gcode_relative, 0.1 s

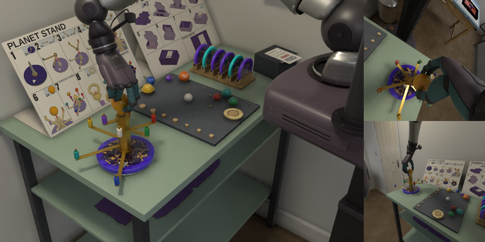R 482 291 190, 24 1 -97, -97 -5 -24, 41, tips 15 19 124, 24 75 125, 6 75 126, -10 43 56, -22 41 51. Base. Camera -308 833 764, 60 -57 -56, -69 -72 0

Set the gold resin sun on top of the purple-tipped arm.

G91 G1 X-0.6 Y0.1 Z0.1 A0.0 B0.0 C-9.3 S26.4
